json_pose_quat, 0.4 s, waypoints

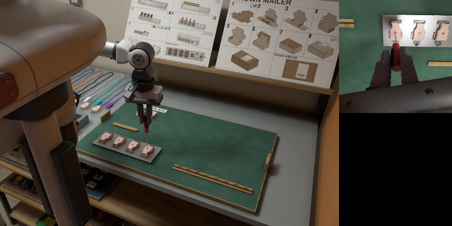R 558 -63 970, 0 0 -100, -24 97 0, 15. Base. Camera -130 -481 1505, 76 37 -54, 43 -90 0
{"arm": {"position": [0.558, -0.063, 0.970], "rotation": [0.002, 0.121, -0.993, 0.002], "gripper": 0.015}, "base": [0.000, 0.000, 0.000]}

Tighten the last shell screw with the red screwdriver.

{"arm": {"rotation": [0.001, 0.472, -0.881, 0.000], "gripper": 0.005}}
